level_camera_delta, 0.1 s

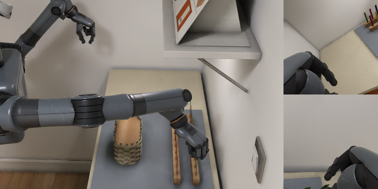R 202 1001 1159, 9 100 -1, 77 -7 -64, 4, tips 16 32 124, 25 61 125, 6 44 74, -13 40 67. L -249 854 1792, 0 100 0, -99 0 -17, 5, tips 17 -32 124, 25 -61 125, 6 -44 75, -13 -40 67. Base. Camera 1134, 0 54 84, 100 0 0

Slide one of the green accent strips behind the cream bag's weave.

R500507500500500500496t501508498i500495498m500500498r500500498 L499500500500500500499t500500500i500500500m500500500r500500500 B500500500
